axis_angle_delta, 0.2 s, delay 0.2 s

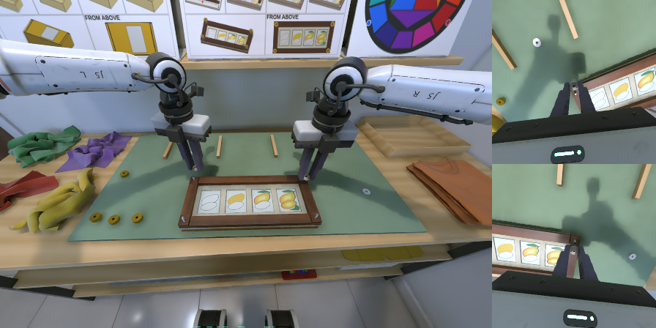R 462 -176 81, -1 0 -100, 3 -100 0, 21. L 496 155 81, 0 0 -100, -23 -97 0, 20. Base. Head 0 46. Camera 151 0 443, 70 0 -72, 0 -100 0

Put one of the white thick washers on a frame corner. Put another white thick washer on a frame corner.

right position: 0.2 0.0 0.0; rotation: 0.89 0.21 0.40 0.1; gripper: 1.4
left position: -0.3 0.1 0.0; gripper: 1.4
base: 0.0 0.0 0.0
